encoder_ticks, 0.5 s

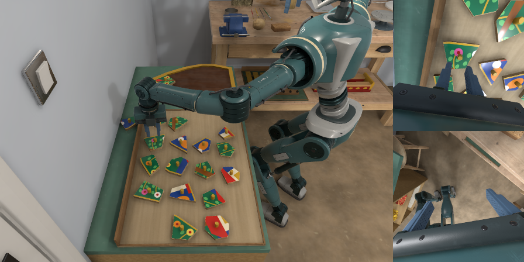R joints -13 122 31 114 -55 90 -144, 356 -323 290, 0 0 -100, 0 -100 0, 110. L joints 75 90 -81 75 -88 84 -54, 353 637 79, 1 0 -100, -62 -78 0, 28. Torso joints 305. Base. Camera -256 1040 801, 49 -51 -71, -73 -69 0
1905,3434,2397,3345,1417,3076,413,110,2901,3073,1124,2898,1045,3000,1433,28,305,0,0,2048

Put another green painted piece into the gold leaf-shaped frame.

1905,3434,2397,3345,1417,3076,413,110,2847,3046,1090,2885,1063,2916,1442,0,305,0,0,2048
